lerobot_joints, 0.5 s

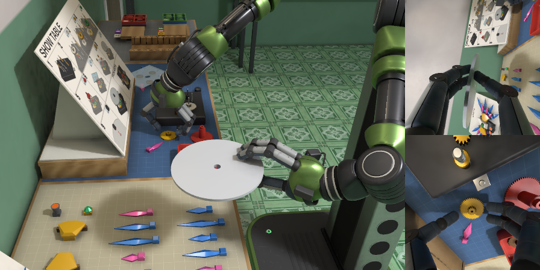R joints -33 19 44 -45 -47 -99, 521 -2 13, -1 0 -100, -94 35 0, 43, tips 0 -31 129, 12 30 131, -12 30 131. L joints 67 -13 77 61 -80 -115, 384 336 177, 88 -45 17, 15 -8 -98, 0, tips 0 9 144, 12 -7 146, -12 -6 146. Torso joints 825. Base. Camera 528 928 625, -9 -83 -56, -100 9 2
{"right_j1.pos": -33.0, "right_j2.pos": 19.2, "right_j3.pos": 43.9, "right_j4.pos": -45.1, "right_j5.pos": -46.8, "right_j6.pos": -99.5, "right_grip.pos": 34, "right_thumb_x.pos": 0.0, "right_thumb_y.pos": -30.8, "right_thumb_z.pos": 129.3, "right_index_x.pos": 11.5, "right_index_y.pos": 29.8, "right_index_z.pos": 130.7, "right_middle_x.pos": -11.5, "right_middle_y.pos": 29.7, "right_middle_z.pos": 130.7, "left_j1.pos": 66.5, "left_j2.pos": -13.2, "left_j3.pos": 76.9, "left_j4.pos": 61.3, "left_j5.pos": -80.3, "left_j6.pos": -114.7, "left_grip.pos": 0, "left_thumb_x.pos": 0.0, "left_thumb_y.pos": 8.7, "left_thumb_z.pos": 143.8, "left_index_x.pos": 11.5, "left_index_y.pos": -7.2, "left_index_z.pos": 145.5, "left_middle_x.pos": -11.5, "left_middle_y.pos": -6.4, "left_middle_z.pos": 145.6, "t1.pos": 825.4, "forward.pos": 0.0, "left.pos": 0.0, "turn_left.pos": 0.0}

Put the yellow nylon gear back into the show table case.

{"right_j1.pos": -33.0, "right_j2.pos": 21.4, "right_j3.pos": 37.9, "right_j4.pos": -47.9, "right_j5.pos": -44.0, "right_j6.pos": -95.6, "right_grip.pos": 35, "right_thumb_x.pos": 0.0, "right_thumb_y.pos": -30.0, "right_thumb_z.pos": 129.2, "right_index_x.pos": 11.5, "right_index_y.pos": 29.5, "right_index_z.pos": 130.6, "right_middle_x.pos": -11.5, "right_middle_y.pos": 29.5, "right_middle_z.pos": 130.6, "left_j1.pos": 66.5, "left_j2.pos": -13.2, "left_j3.pos": 76.9, "left_j4.pos": 61.3, "left_j5.pos": -80.3, "left_j6.pos": -114.8, "left_grip.pos": 0, "left_thumb_x.pos": 0.0, "left_thumb_y.pos": -16.4, "left_thumb_z.pos": 129.7, "left_index_x.pos": 11.5, "left_index_y.pos": 19.5, "left_index_z.pos": 129.0, "left_middle_x.pos": -11.5, "left_middle_y.pos": 17.0, "left_middle_z.pos": 132.1, "t1.pos": 825.4, "forward.pos": 0.2, "left.pos": -0.2, "turn_left.pos": 0.0}
